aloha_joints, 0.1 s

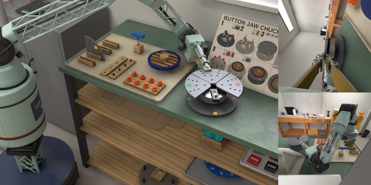R joints -23 69 73 -82 96 52, 979 40 93, 22 -98 0, 0 0 -100, 8. Torso joints 57. Base. Camera 778 -1314 1025, -7 78 -62, 100 6 -4
[-0.399, 1.205, 1.268, -1.428, 1.676, 0.911, 0.05, 0.057, 0.000, 0.000, 0.000]

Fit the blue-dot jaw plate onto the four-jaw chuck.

[-0.400, 1.209, 1.267, -1.431, 1.678, 0.913, 0.00, 0.057, 0.000, 0.000, 0.000]
